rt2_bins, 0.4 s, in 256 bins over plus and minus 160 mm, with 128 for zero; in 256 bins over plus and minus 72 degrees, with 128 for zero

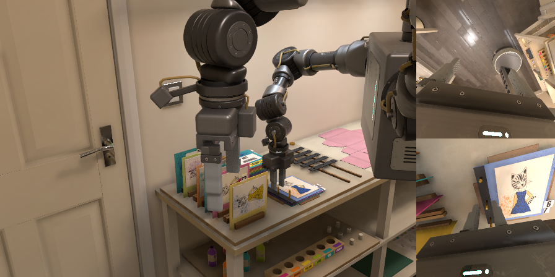R 378 -279 849, 0 0 -100, -63 -78 0, 28. L 384 501 1247, 0 0 -100, 0 -100 0, 110. Base. Camera 258 1029 1521, 25 -90 -35, -97 -25 -4

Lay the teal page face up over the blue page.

0 148 139 172 128 128 151 191 128 128 128 128 128 128 0 128 128 128
